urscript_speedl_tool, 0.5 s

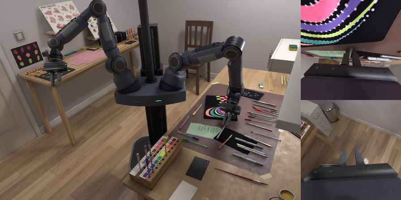R -565 473 1042, -3 80 -60, -100 0 5, 24. L 365 804 1001, -41 70 -58, 81 -1 -58, 8. Base. Camera 820, -5 51 86, 100 10 0

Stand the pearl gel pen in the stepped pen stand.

speedl(in_tool([0.000, 0.000, 0.000, 0.00, 0.00, 0.00]), a=5) # right
rq_move(199) # right
speedl(in_tool([-0.022, 0.000, -0.022, 0.00, 0.00, 0.00]), a=5) # left
rq_move(255) # left
set_base([0.000, 0.000, 0.000])
